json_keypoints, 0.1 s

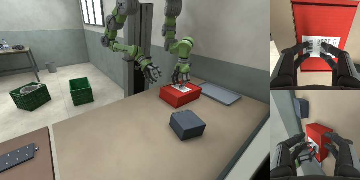R 347 -132 139, 80 17 -57, -58 -2 -82, 51, tips 18 -34 147, 18 33 147, -18 34 147, -18 -33 147. L 435 8 103, 4 1 -100, 100 4 4, 30, tips 18 23 146, 18 -23 147, -18 -23 146, -18 23 147. Base. Camera 940 -636 488, -75 44 -50, 50 87 1
{"right": {"points": [250.2, -152.6, 207.5, 367.1, -131.1, 168.2, 326.1, -132.6, 110.0], "thumb": [18.3, -33.7, 146.9], "index": [18.4, 33.5, 146.9], "middle": [-18.4, 34.0, 146.6], "ring": [-18.4, -33.2, 146.8]}, "left": {"points": [430.0, 6.7, 222.8, 459.6, 8.8, 103.9, 410.0, 6.7, 101.9], "thumb": [18.4, 22.8, 146.5], "index": [18.4, -22.9, 146.6], "middle": [-18.4, -22.8, 146.4], "ring": [-18.4, 22.6, 146.8]}, "base": [0.0, 0.0, 0.000]}

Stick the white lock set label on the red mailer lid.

{"right": {"points": [251.1, -152.6, 207.5, 368.1, -131.2, 168.2, 326.6, -132.7, 109.5], "thumb": [18.3, -33.6, 146.6], "index": [18.4, 33.4, 146.6], "middle": [-18.4, 33.7, 146.5], "ring": [-18.4, -33.1, 146.4]}, "left": {"points": [430.8, 7.1, 213.7, 460.1, 9.1, 94.8, 410.5, 6.9, 92.9], "thumb": [18.4, 23.2, 146.4], "index": [18.4, -23.4, 146.6], "middle": [-18.4, -23.5, 146.4], "ring": [-18.4, 22.6, 146.7]}, "base": [0.0, -0.1, 0.000]}
